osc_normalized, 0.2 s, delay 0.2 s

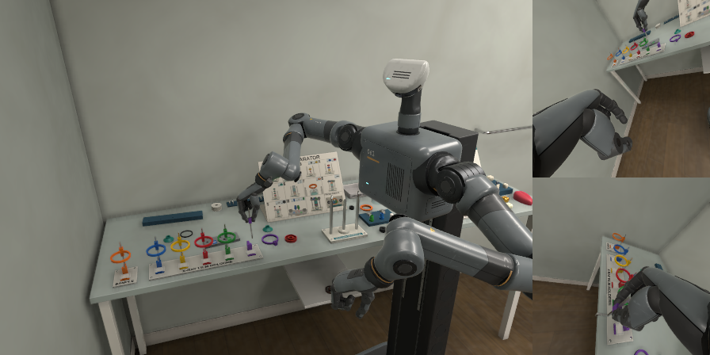R 482 -281 1069, 2 15 -99, 78 -62 -8, 0, tips 17 35 124, 24 55 125, 6 45 63, -14 43 56. L 469 299 1108, 0 0 -100, -59 81 0, 13, tips 17 -26 123, 25 -67 125, 6 -44 75, -13 -41 67. Base. Camera 917 867 1754, -37 -84 -40, -91 42 -4

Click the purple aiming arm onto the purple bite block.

[-0.073, -0.112, -0.041, 0.000, 0.000, 0.000, 1.00, 0.000, 0.000, 0.000, 0.000, 0.000, 0.000, 0.000, 0.000, 0.000, 0.000, 0.000, 0.000, 0.000, 0.000, 0.000, 0.000, 0.000, 0.000, 0.74, 0.000, 0.000, 0.000, 0.000, 0.000, 0.000, 0.000, 0.000, 0.000, 0.000, 0.000, 0.000, 0.000, 0.000, 0.000]
